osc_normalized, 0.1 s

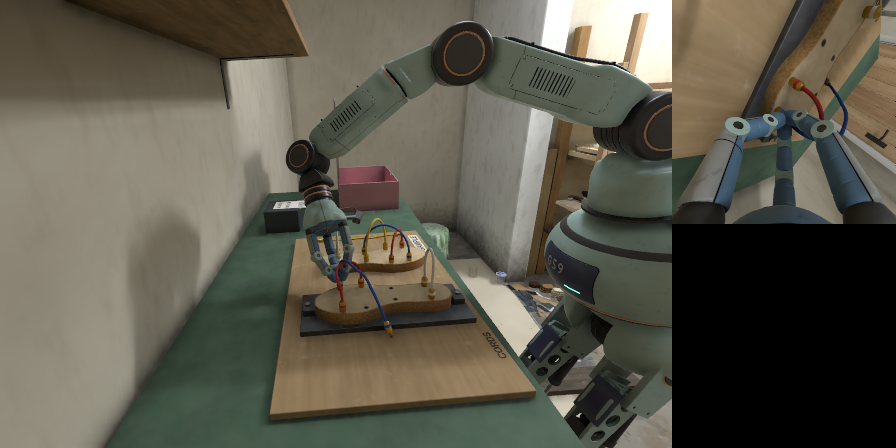R 572 44 74, -17 60 -78, 0 80 61, 0, tips 0 -6 144, 6 4 149, -6 4 148. Base. Camera 593 605 393, -4 -93 -36, -100 6 -5

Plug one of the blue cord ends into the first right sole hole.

[0.000, -0.001, 0.031, 0.000, 0.000, 0.000, 1.00, 0.000, 0.000, 0.000, 0.000, 0.000, 0.000, 0.000, 0.000, 0.000, 0.000, 0.000, 0.000]
